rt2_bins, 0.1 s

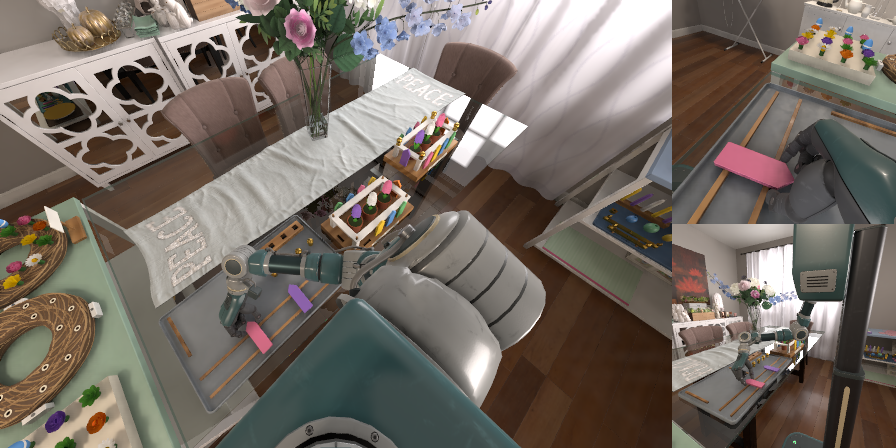R 329 81 22, -43 0 -90, 1 100 0, 22, tips 14 21 125, 15 73 125, 6 44 74, -10 40 66, -21 39 59. Base. Head -46 60. Camera 99 -50 755, 34 -36 -87, -72 -69 0

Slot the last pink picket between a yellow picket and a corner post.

0 128 128 128 128 128 128 212 128 130 128 128 126 127 128 128 128 128 128 128 128 128 128 128 128 128 128 128
